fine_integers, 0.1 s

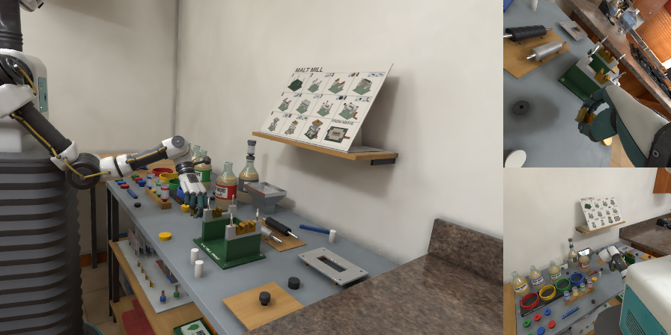R 558 -173 64, -2 -5 -100, 35 -94 4, 18, tips 15 30 124, 24 63 125, 6 63 125, -10 42 56, -22 41 51. Base. Camera 379 -1206 471, 33 92 -22, 94 -32 8
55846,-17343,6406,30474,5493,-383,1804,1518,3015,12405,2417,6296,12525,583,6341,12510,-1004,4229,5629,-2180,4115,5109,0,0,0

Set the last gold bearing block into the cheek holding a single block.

52841,-19242,11274,29382,6507,-1078,335,1709,4627,11835,2279,5398,12252,544,5615,12176,-1064,4278,5593,-2142,4111,5100,14,8,-5
